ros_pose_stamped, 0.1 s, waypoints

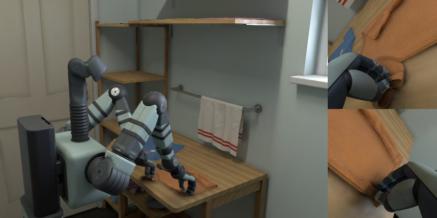R 476 -122 12, 1 -1 -100, 100 -2 1, 0, tips 11 37 101, 15 48 104, 3 46 103, -10 46 102. L 416 85 12, 1 0 -100, -90 -43 -1, 0, tips 14 -41 99, 20 -48 104, 4 -47 103, -11 -47 102. Base. Camera -351 -1104 726, 56 79 -25, 82 -58 1
right_pose: {position: {x: 0.4756, y: -0.1225, z: 0.0121}, orientation: {x: 0.713, y: 0.702, z: -0.002, w: 0.008}}
right_gripper: {position: 0.0000}
right_thumb: {thumb_x: 0.0110, thumb_y: 0.0372, thumb_z: 0.1012}
right_index: {index_x: 0.0146, index_y: 0.0479, index_z: 0.1042}
right_middle: {middle_x: 0.0032, middle_y: 0.0464, middle_z: 0.1031}
right_ring: {ring_x: -0.0103, ring_y: 0.0461, ring_z: 0.1023}
left_pose: {position: {x: 0.4156, y: 0.0851, z: 0.0119}, orientation: {x: -0.845, y: 0.534, z: -0.003, w: 0.004}}
left_gripper: {position: 0.0000}
left_thumb: {thumb_x: 0.0137, thumb_y: -0.0412, thumb_z: 0.0993}
left_index: {index_x: 0.0197, index_y: -0.0481, index_z: 0.1040}
left_middle: {middle_x: 0.0039, middle_y: -0.0469, middle_z: 0.1033}
left_ring: {ring_x: -0.0105, ring_y: -0.0467, ring_z: 0.1024}
base: {forward: 0.0000, left: 0.0000, turn_left: 0.000}

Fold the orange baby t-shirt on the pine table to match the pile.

right_pose: {position: {x: 0.4766, y: -0.1234, z: 0.0094}, orientation: {x: 0.712, y: 0.702, z: -0.004, w: 0.007}}
right_thumb: {thumb_x: 0.0177, thumb_y: 0.0657, thumb_z: 0.0828}
right_index: {index_x: 0.0161, index_y: 0.0257, index_z: 0.0938}
right_middle: {middle_x: 0.0043, middle_y: 0.0379, middle_z: 0.0997}
right_ring: {ring_x: -0.0103, ring_y: 0.0442, ring_z: 0.1023}
left_pose: {position: {x: 0.4178, y: 0.0852, z: 0.0085}, orientation: {x: -0.845, y: 0.534, z: 0.001, w: 0.001}}
left_thumb: {thumb_x: 0.0178, thumb_y: -0.0639, thumb_z: 0.0848}
left_index: {index_x: 0.0166, index_y: -0.0277, index_z: 0.0946}
left_middle: {middle_x: 0.0038, middle_y: -0.0390, middle_z: 0.0997}
left_ring: {ring_x: -0.0105, ring_y: -0.0446, ring_z: 0.1024}
base: {forward: 0.0004, left: 0.0001, turn_left: 0.000}
